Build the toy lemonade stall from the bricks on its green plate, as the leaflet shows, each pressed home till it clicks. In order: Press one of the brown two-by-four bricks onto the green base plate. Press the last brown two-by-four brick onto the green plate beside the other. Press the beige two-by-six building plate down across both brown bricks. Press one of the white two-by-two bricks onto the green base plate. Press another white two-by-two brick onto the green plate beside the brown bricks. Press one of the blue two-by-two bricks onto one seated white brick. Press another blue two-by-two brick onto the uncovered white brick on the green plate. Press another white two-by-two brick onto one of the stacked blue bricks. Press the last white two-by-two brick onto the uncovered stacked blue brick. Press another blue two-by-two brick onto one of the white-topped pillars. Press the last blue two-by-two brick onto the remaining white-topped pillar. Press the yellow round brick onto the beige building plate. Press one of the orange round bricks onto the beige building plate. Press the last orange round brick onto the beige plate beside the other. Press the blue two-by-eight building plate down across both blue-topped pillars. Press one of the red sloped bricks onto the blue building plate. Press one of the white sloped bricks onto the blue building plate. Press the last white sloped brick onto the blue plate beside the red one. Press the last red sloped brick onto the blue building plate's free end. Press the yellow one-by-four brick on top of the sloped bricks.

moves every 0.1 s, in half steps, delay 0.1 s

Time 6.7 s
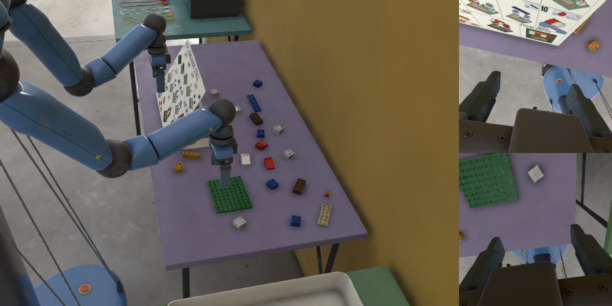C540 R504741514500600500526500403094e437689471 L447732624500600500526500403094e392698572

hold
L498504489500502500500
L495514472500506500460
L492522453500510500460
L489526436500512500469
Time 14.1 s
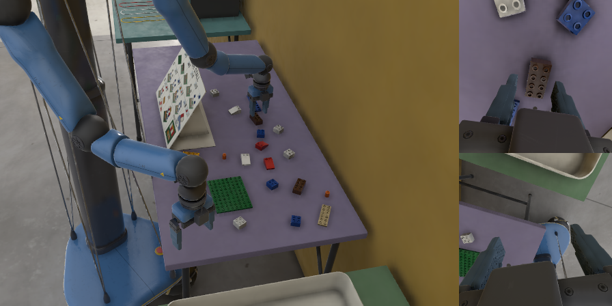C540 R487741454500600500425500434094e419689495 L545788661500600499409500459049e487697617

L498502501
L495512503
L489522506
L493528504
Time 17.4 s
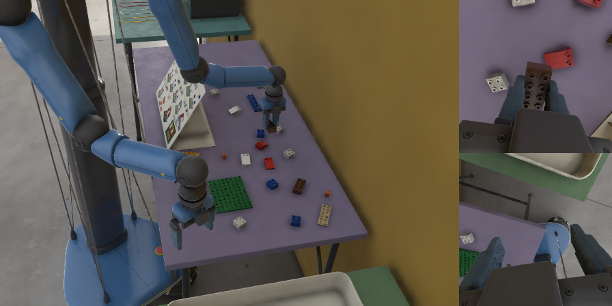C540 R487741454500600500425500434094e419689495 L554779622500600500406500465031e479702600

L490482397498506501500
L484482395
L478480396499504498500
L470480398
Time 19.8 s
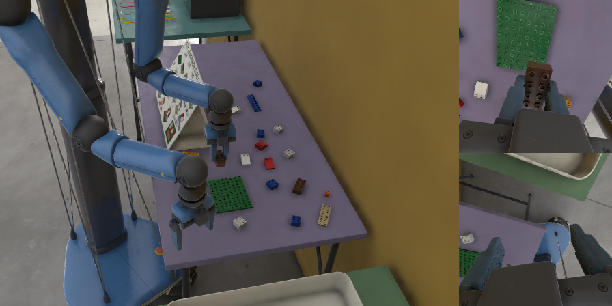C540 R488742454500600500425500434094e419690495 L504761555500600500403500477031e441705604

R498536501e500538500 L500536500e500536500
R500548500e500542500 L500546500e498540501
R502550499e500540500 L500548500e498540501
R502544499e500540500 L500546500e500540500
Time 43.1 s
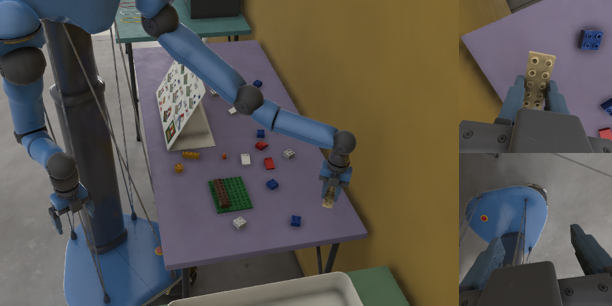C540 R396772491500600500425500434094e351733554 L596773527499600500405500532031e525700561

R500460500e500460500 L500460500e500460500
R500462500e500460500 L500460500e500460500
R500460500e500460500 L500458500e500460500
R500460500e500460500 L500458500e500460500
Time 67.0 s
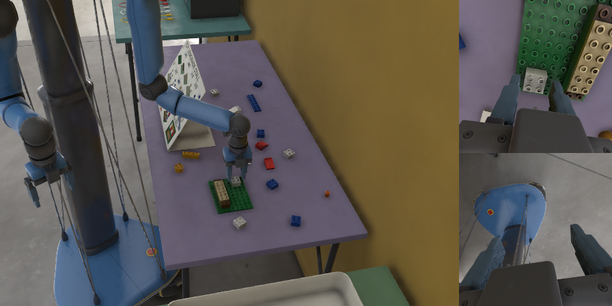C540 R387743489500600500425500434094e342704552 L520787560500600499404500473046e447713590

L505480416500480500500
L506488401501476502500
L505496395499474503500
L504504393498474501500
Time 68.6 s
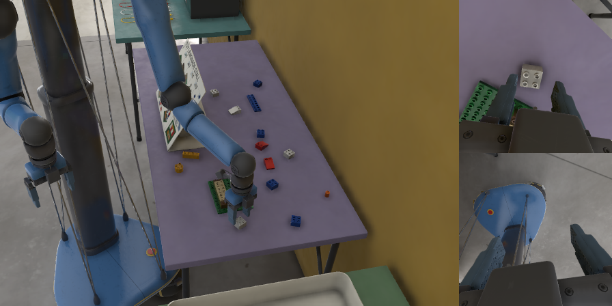C540 R387743489500600500425500434094e342704552 L522789513500600499421500438050e468708569

L507516508500496500500
L507526508
L503530505
L501524502
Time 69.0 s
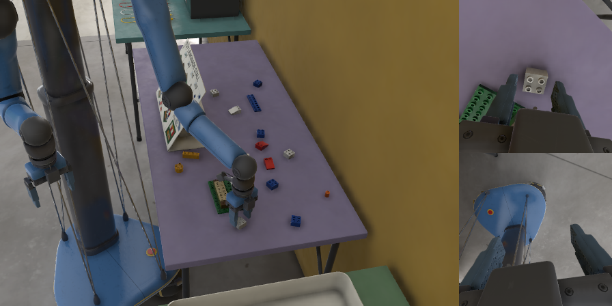C540 R387743489500600500425500434094e342704552 L523794515500600499422500437050e470707568

L499518498
L499512498
L500504500
hold
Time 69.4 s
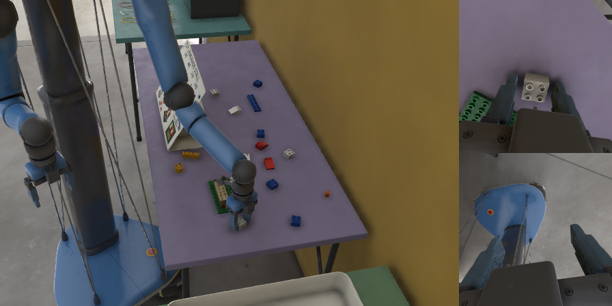C540 R387743489500600500425500434094e342704552 L523797515500600499422500437050e471706567

L500498500500500500460
L500500500500500500460
L500500500500500500460
L498500501500500500460
L500500500500500500469
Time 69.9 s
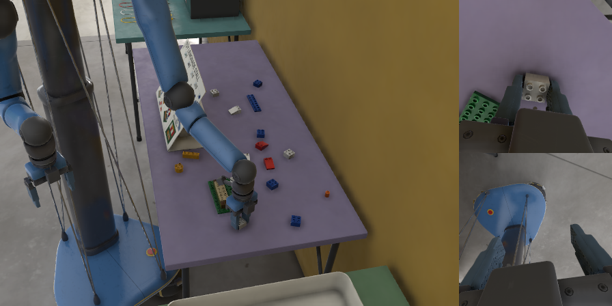C540 R387743489500600500425500434094e342704552 L523797515500600499422500437031e470706567

L500500500
hold
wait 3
L500484500
L500470500
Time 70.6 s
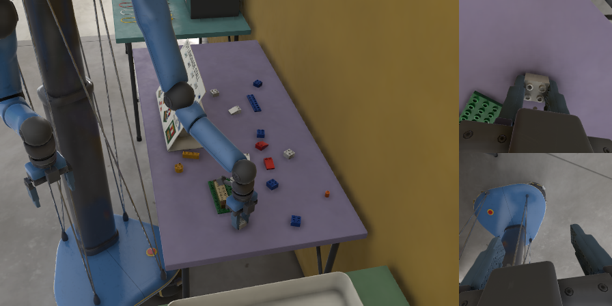C540 R387743489500600500425500434094e342704552 L523795515500600499422500437031e470707567

L500464500
L500462500
L500468500
L500478500
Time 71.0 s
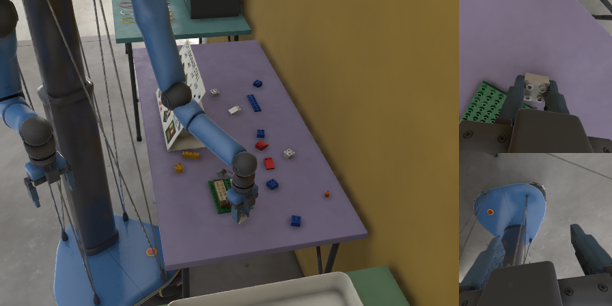C540 R387743489500600500425500434094e342704552 L523788515500600499422500437031e468708569

L500488500
hold
hold
R500498500 L500498500
R500490500e500490500 L500488500e500490500
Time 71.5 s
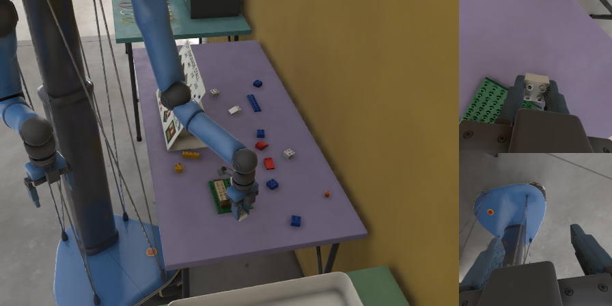C540 R387743489500600500425500434094e342704552 L523786515500600499422500437031e468708570

R500474500e500474500 L500474500e500474500
R500464500e500462500 L500466500e502462499
R500466500e500464500 L500466500e502464499
R498478501e498474501 L500476500e500476500
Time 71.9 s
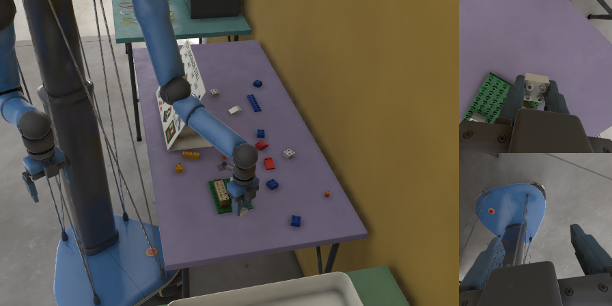C540 R387736489500600500425500434094e342697552 L523779515500600499422500437031e468701570

hold
R500498500
hold
hold
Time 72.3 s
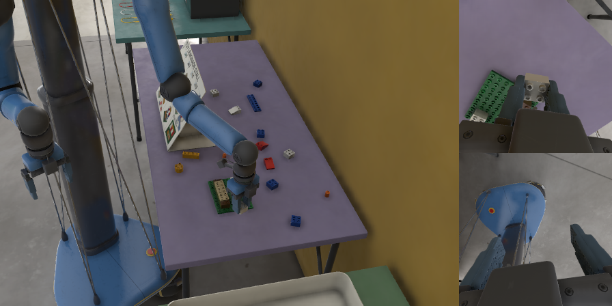C540 R387735489500600500425500434094e342696552 L523778515500600499422500437031e468700570

hold
L501504522500510500500
L505510547500524500500
L508522569500534500500
L509532579500540500500
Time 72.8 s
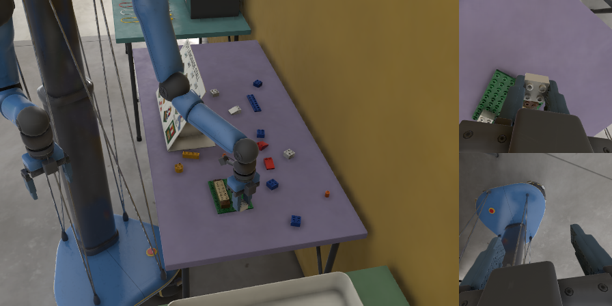C540 R387735489500600500425500434094e342696552 L524780521500600499415499447031e465702575

L507538576500536500500
L506540562501530497500
L505534543502522499500
L503524526502514499500
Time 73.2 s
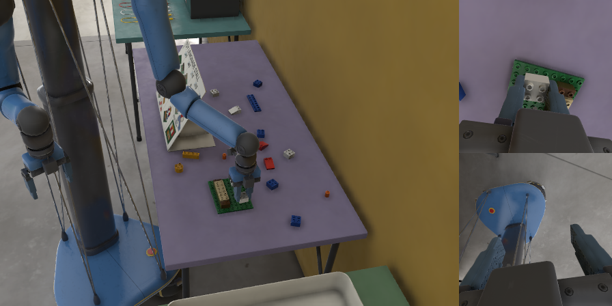C540 R387735489500600500425500434094e342696552 L525789537500600499404500471031e463703580

L502512512
L500504504500502500500
hold
hold
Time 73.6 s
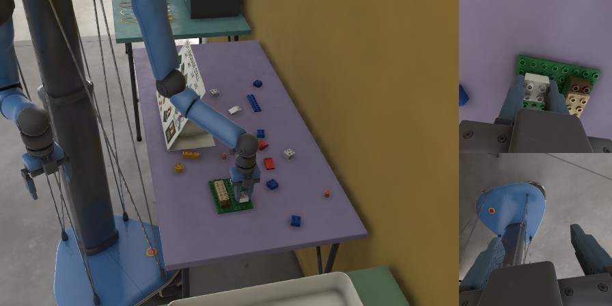C540 R387735489500600500425500434094e342696552 L526791539500600500403500475031e463703580

L498502501
L498506501
L498510501
L500512500
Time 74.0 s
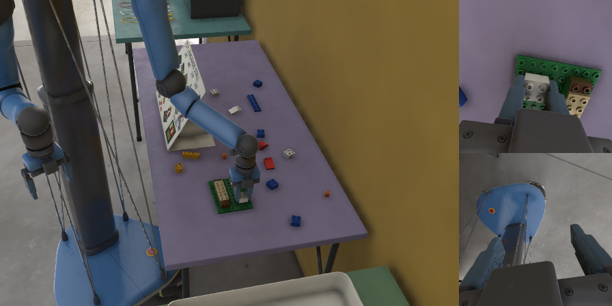C540 R387735489500600500425500434094e342696552 L525792540500600500403500475031e463703580

L501510497
L501506497
L500504500
L500504500
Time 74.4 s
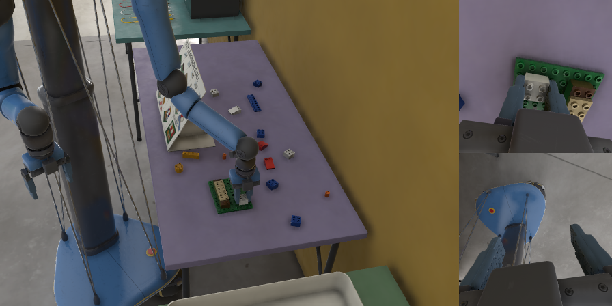C540 R387735489500600500425500434094e342696552 L525794539500600500403500475031e464703579

L500506500
L500510500
L500512500
L500516500
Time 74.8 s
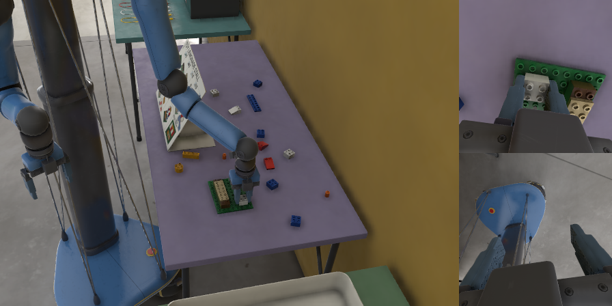C540 R387735489500600500425500434094e342696552 L525795539500600500403500475031e465702579

L500516500
L500516500
L500518500
L500516500
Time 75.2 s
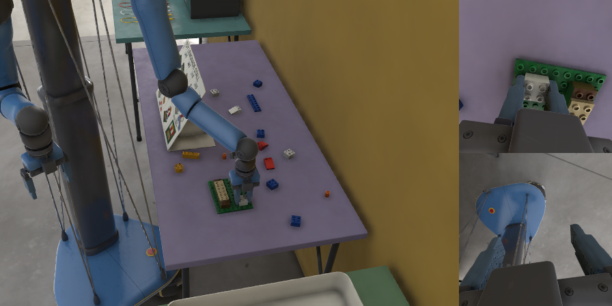C540 R386735490500600500425500434094e342696552 L525795539500600499403500475031e465702578

L500510500
L500506500
L500504500
hold
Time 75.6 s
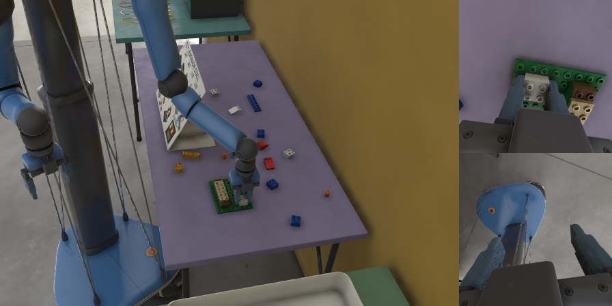C540 R387735489500600500425500434094e342696552 L525795539500600499403500475031e465703579

hold
L500504500500500500512
hold
hold
hold
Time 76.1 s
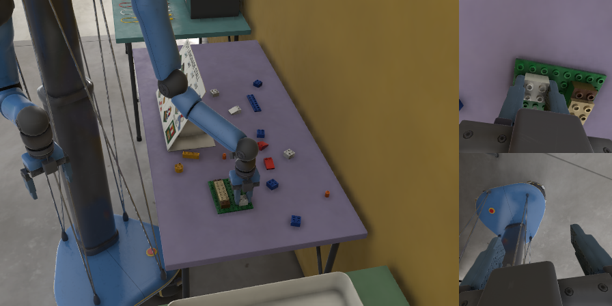C540 R387735489500600500425500434094e342696552 L525795539500600499403500475031e465703579

hold
hold
hold
hold
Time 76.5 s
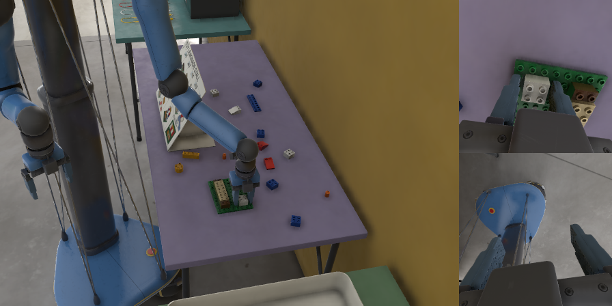C540 R387735489500600500425500434094e342696552 L525796539500600499403500475043e465702579

L498478501
L499458503500500500507
L502456512500496500500
L505462527500490500500
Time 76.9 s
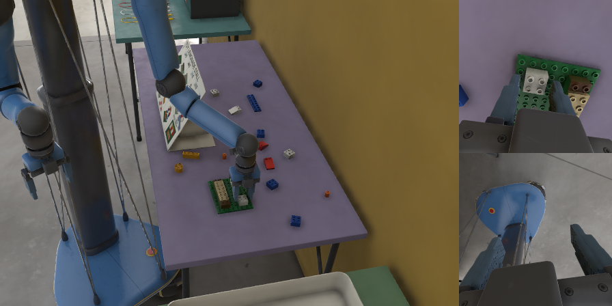C540 R387735489500600500425500434094e342696552 L526788541500600499404500473043e462703581

L512470548500482500500
L515482569500474500500
L521488584500468500500
L521490593501464502500
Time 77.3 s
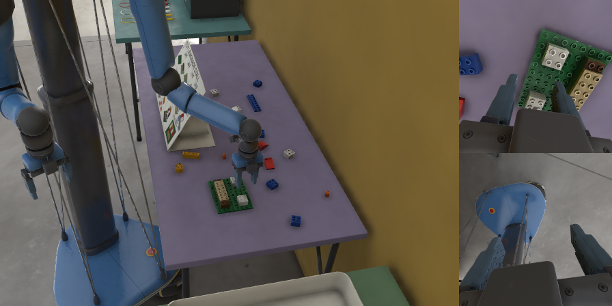C540 R387735489500600500425500434094e342696552 L529784555500600499410500456050e458704586

L522492595503462501500
L521494598502462499500
L521496598502462499500
L523498597502462499500
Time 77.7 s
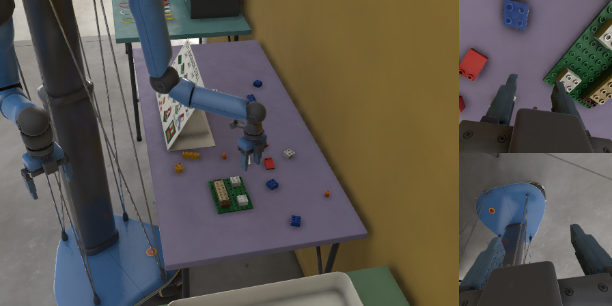C540 R387735489500600500425500434094e342696552 L534782579500600499429500429050e457705589

L524500596500462500500
L524502599500462500500
L524504599502464499500
L523506597503464501500
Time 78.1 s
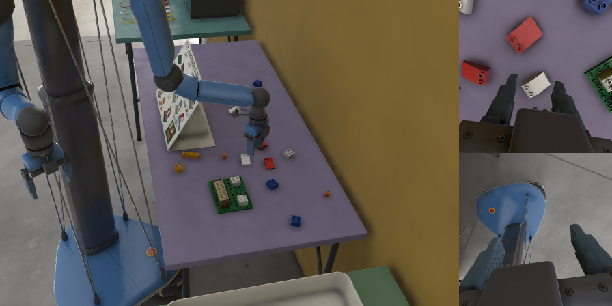C540 R387735489500600500425500434094e342696552 L539783598501600499449499414050e461704592

L523510597503462501500
L523512597502462499500
L522512595502464499500
L522512591502466499500
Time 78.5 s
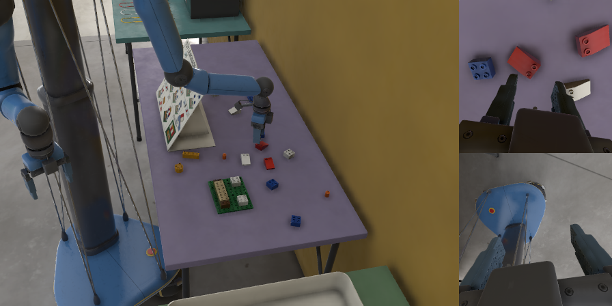C540 R387735489500600500425500434094e342696552 L543785620500600499476499403050e470702598

L519512578502470499500
L515512562501476502500
L511508546501482502500
L508504532502488499500
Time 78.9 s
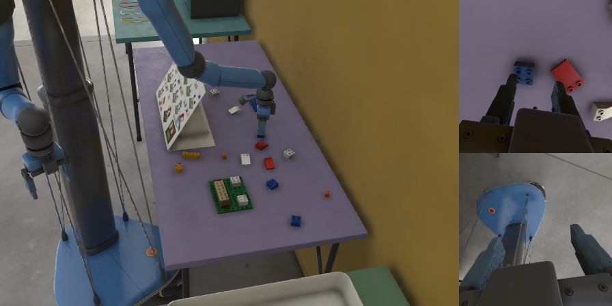C540 R387735489500600500425500434094e342696552 L547788635500600500496500400050e480698606

L504502516502494499500
hold
hold
L496512500
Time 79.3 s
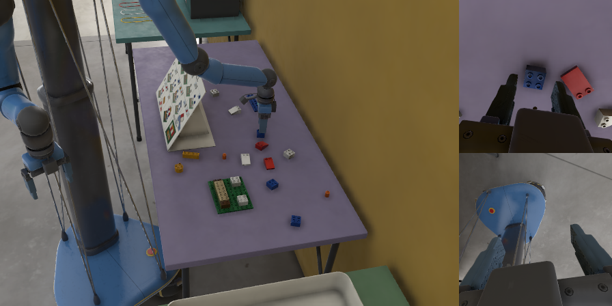C540 R387735489500600500425500434094e342696552 L547788636500600500498500400050e481697607

L495524503500502500500
L497528504
L498528501
L499524498
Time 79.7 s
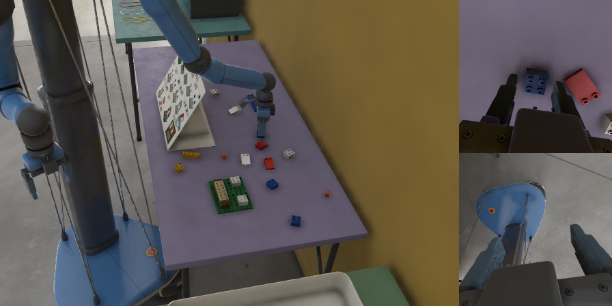C540 R387735489500600500425500434094e342696552 L546795637500600500497500400050e484695608

L500514500
L500506500
hold
L500500500
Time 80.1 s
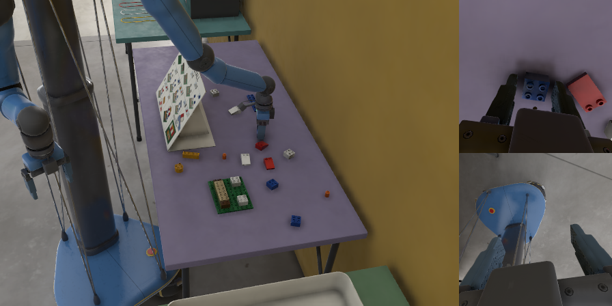C540 R387735489500600500425500434094e342696552 L547797637500600500497500400050e485694609

L500500500500500500460
L500500500500500500460
L500500500500500500460
hold
L500498500500500500466
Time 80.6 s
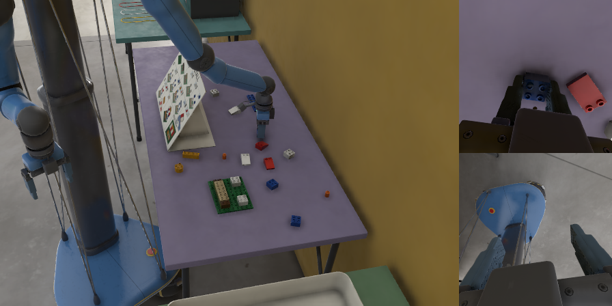C540 R387735489500600500425500434094e342696552 L547797637500600500497500400031e485694609

hold
hold
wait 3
L500480500
L499458498
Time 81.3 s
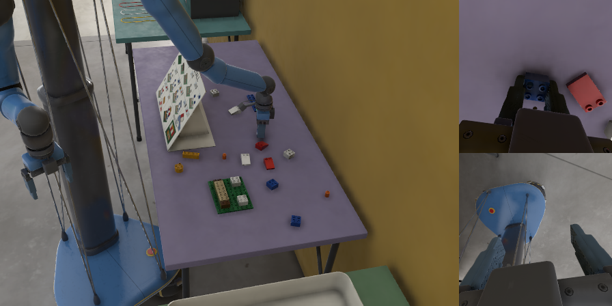C540 R387735489500600500425500434094e342696552 L547796637500600500497500400031e484695608

L495452487
L490456473500498500500
L481466451500494500500
L474478430500492500500
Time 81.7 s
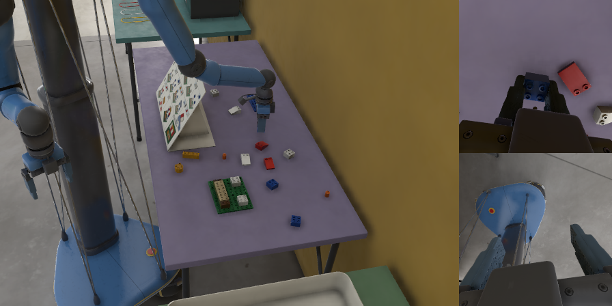C540 R387735489500600500425500434094e342696552 L545786633501600500499500400031e474700602

L470484414500492500500
L466484407498490501500
L465488405498490501500
L465492405498490501500
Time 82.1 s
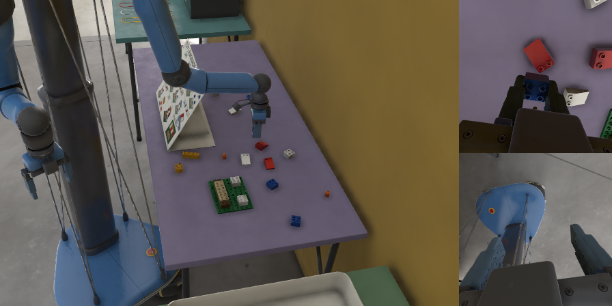C540 R387735489500600500425500434094e342696552 L537782611500600501507501400031e461704594

L464496404498490501500
L464500404499490498500
L464504404499490498500
L467506404498490501500
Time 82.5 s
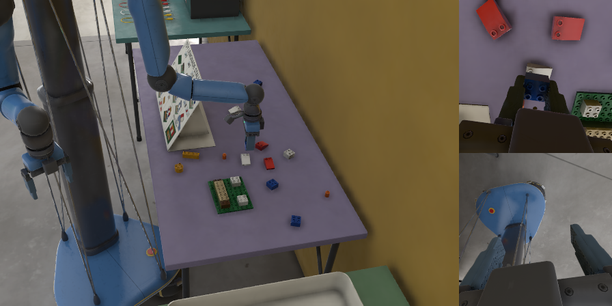C540 R387735489500600500425500434094e342696552 L530781592501600501513501401031e451705591

L468510406498490501500
L468514411498490501500
L470514423498492501500
L477512435497494499500
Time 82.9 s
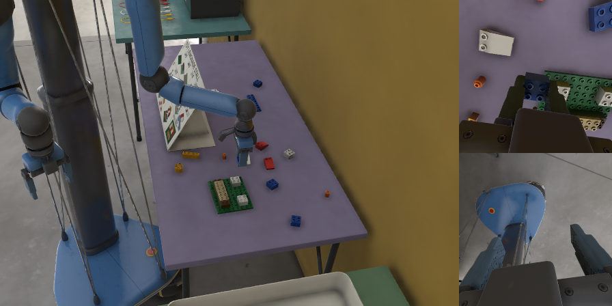C540 R387735489500600500425500434094e342696552 L523784572500600501521501402031e448705591

L483512452497494499500
L487508468
L493504483
hold
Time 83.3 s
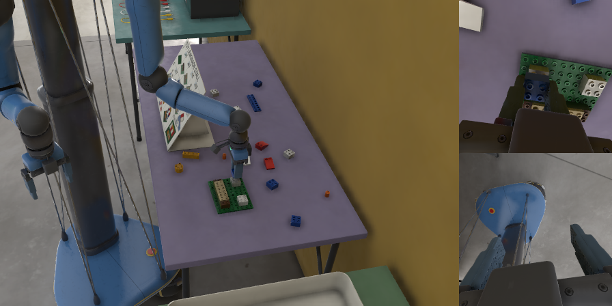C540 R387735489500600500425500434094e342696552 L520786563501600500524500403031e447705590

hold
hold
L498502501
L498506501
L497510499
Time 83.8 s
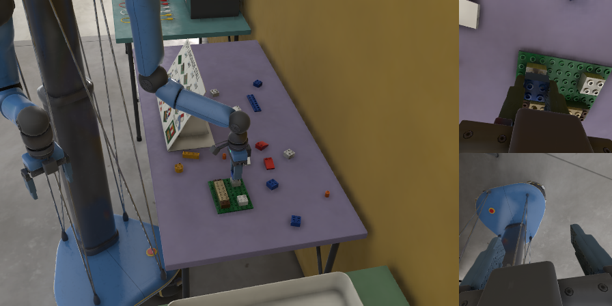C540 R387735489500600500425500434094e342696552 L519786563501600500524499403031e447705590

L500512500
L501510502
L503506501
L502504499
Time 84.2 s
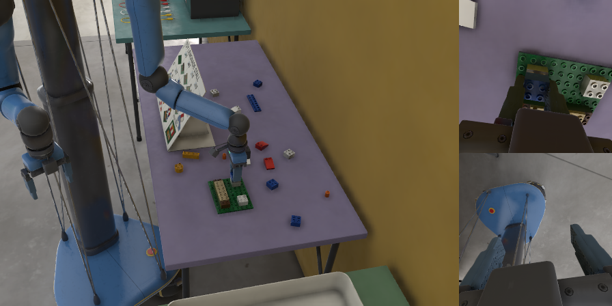C540 R387735489500600500425500434094e342696552 L519789563501600500524499403031e448705590

L500506500
L500508500
L500508500
L500512500
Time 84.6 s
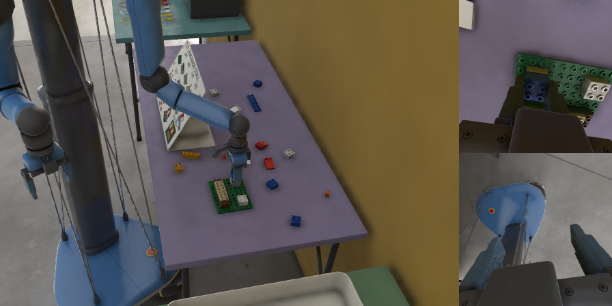C540 R387735489500600500425500434094e342696552 L519790563501600500524499403031e449705590

L500516500
L500514500
L500514500
hold
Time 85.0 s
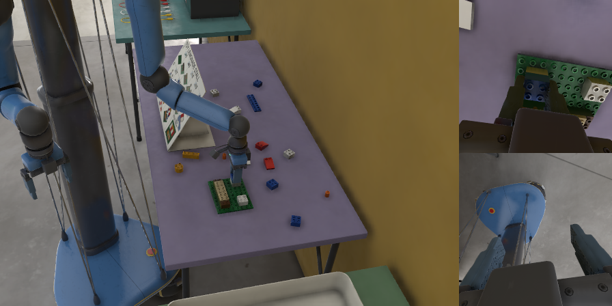C540 R387735489500600500425500434094e342696552 L519790563501600500524500403031e449705590

hold
L498508501
L498504501
hold
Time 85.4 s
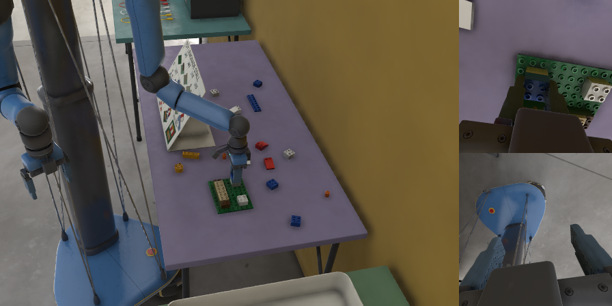C540 R387735489500600500425500434094e342696552 L519790563501600500524500403031e449705590

L500502500
hold
hold
L500502500500500500512
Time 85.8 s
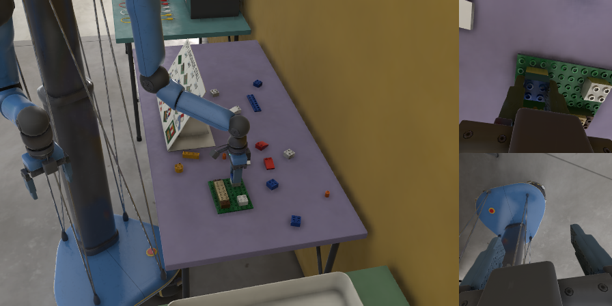C540 R387735489500600500425500434094e342696552 L519790563501600500524500403031e449705590

hold
hold
hold
hold
hold
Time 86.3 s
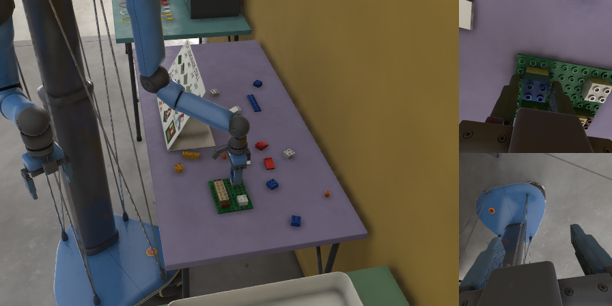C540 R387735489500600500425500434094e342696552 L519791563501600500524500403043e449705590

hold
hold
L500478500
L504458495500500500507
L518452483500504500500
